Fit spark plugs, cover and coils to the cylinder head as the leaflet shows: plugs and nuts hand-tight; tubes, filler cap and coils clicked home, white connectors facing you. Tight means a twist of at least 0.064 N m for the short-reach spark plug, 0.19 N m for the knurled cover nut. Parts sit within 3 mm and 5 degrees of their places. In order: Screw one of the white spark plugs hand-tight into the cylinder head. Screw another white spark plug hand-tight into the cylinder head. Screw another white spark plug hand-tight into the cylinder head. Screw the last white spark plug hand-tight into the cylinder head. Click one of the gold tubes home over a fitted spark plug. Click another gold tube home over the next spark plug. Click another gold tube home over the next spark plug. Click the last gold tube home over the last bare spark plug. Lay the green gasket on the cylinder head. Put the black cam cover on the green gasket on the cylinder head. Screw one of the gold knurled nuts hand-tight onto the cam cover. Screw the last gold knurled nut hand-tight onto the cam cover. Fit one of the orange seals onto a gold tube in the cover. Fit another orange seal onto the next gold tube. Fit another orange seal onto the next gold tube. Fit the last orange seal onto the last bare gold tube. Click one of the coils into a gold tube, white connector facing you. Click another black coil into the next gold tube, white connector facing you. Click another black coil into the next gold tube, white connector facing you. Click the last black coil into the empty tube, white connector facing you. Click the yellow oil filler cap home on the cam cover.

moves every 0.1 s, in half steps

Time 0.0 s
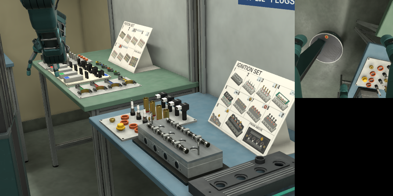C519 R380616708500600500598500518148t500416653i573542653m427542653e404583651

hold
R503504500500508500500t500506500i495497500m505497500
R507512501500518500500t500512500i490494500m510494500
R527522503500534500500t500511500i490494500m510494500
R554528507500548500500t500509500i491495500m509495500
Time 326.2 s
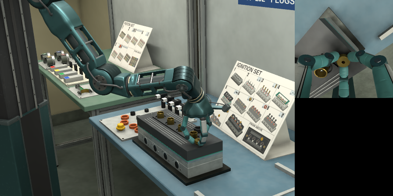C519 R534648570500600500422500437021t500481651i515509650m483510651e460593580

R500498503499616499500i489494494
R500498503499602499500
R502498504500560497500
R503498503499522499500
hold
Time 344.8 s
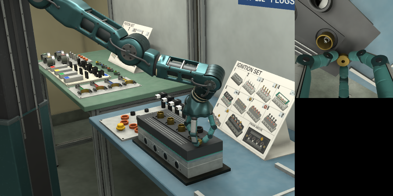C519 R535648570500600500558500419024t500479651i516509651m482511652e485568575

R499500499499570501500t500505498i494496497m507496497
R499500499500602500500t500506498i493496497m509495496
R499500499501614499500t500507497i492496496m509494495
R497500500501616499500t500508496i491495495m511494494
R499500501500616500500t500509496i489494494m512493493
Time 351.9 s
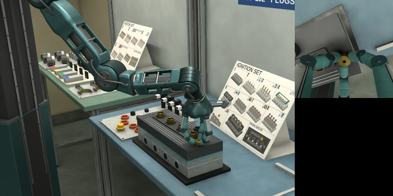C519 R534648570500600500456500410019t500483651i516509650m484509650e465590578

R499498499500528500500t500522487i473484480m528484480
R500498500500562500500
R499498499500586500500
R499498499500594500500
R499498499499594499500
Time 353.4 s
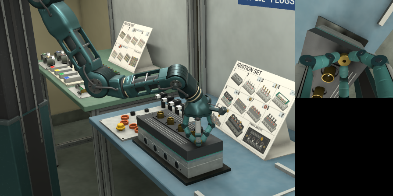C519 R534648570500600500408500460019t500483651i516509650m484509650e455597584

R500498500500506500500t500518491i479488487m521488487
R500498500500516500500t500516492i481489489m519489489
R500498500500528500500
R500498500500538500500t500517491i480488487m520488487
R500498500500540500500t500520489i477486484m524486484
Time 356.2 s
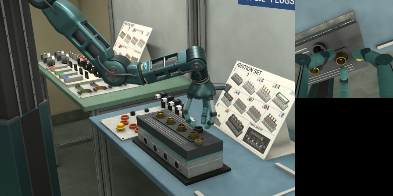C519 R539638584496599491468490406039t500472652i524514652m476514652e471587586

R518502572499412504500
R517508573497412503500
R514510576497412503500
R510514577497410500500
R506514576499412499500
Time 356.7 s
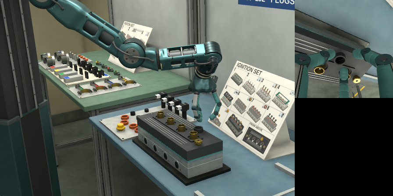C519 R543640603503599487546487412040t500472652i524514652m476514652e484575596

R501516575499412499500
R498514572499410499500
R494512571497410497500
R491510571497412497500
R486508571497412497500
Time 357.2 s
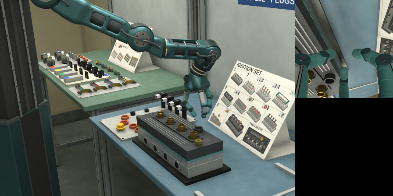C519 R543644622514599492595485473040t500472652i524514652m476514652e490564610

R484506570499412499500
R478508567497412500500
R477508566497412500500
R471512566496412502500
R470512565494410503500
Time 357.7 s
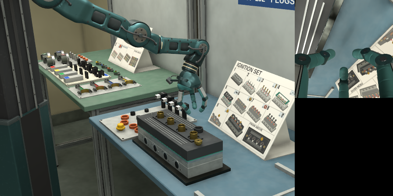C519 R538646640517599502586485549040t500472652i524514652m476514652e485565624

R464514562494412503500
R461514562494412503500
R457518561494412503500
R457518561494410503500
R454518558494410503500
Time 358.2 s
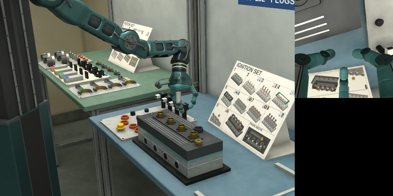C519 R528650657509599508524490597040t500472652i524514652m476514652e473574634

R454518558494412503500
R451518558496412502500
R450518557497412500500
R450516554496410499500
R451516553496410499500
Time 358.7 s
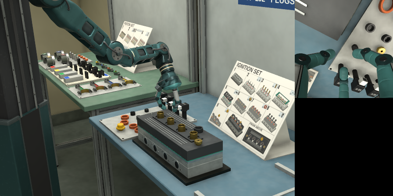C519 R515654672501600507447495585040t500472652i524514652m476514652e458584637

R451516553497410500500
R451516553497410500500
R451516550499410499500
R455516545499412499500
R456516541499410499500
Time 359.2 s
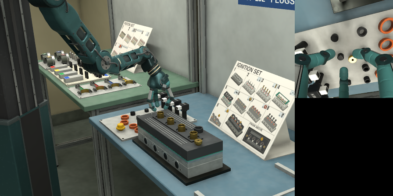C519 R503659685497600503402497519040t500472652i524514652m476514652e447592635

R463514537500412497500
R467514529500414497500
R475514524498416496500
R482512516500430494500
R489510512500452497500
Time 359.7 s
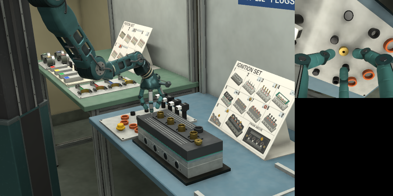C519 R495662693500600500415500448040t500472652i524514652m476514652e442596631

R495506506501474499500
hold
R499500499500498500500
hold
hold
R501516499
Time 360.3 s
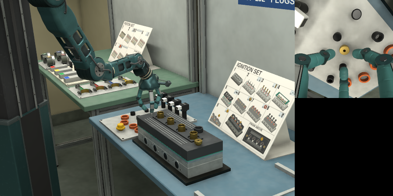C519 R494663694500600500422500438040t500472652i524514652m476514652e441596630

R500538497
R498552496t500504500i496498500m504498500
R499552499
R499536499t500504500i496498500m504498500
R500516500t500504500i496498500m504498500
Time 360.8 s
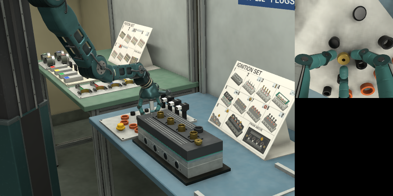C519 R494674693500600500422500438032t500476652i521512652m479512652e443595632

Rt500504500i496498500m504498500
Rt500504500i496498500m504498500
Rt500504500i496498500m504498500
Rt500504500i496498500m504498500
Rt500503499i496498498m504498498
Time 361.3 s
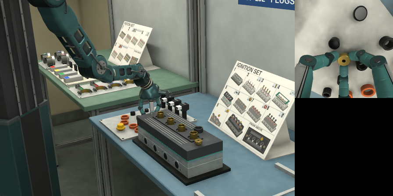C519 R494674693500600500421500438022t500481653i517510653m483510653e443595632

R500486497t500508496i488493494m512493494
R500466494501504501500t500514493i482489489m519489489
R502444472501510501500t500515492i480489488m520488488
R502428439500518500500
R501422411497520500500
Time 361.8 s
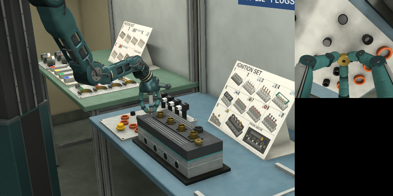C519 R494661685500600501416501445019t500482652i515509652m484509652e439599625

R501422400499522501500
R501424397499522501500
R502426395497522500500
R505436392497520500500
R507450389497518500500
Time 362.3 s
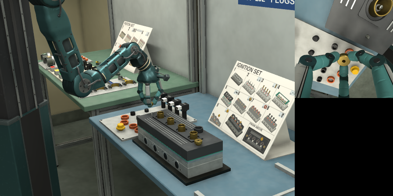C519 R494643658500600500408501462019t500482652i515509652m484509652e431605610

R508472403497512500500
R507496428499506501500
R506506459
R502506483
hold
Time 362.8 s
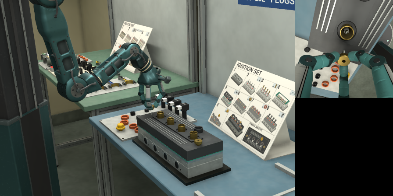C519 R495642644500600500406500466019t500482652i515509652m484509652e427606604

hold
hold
R501512499
R504524498
R501528499
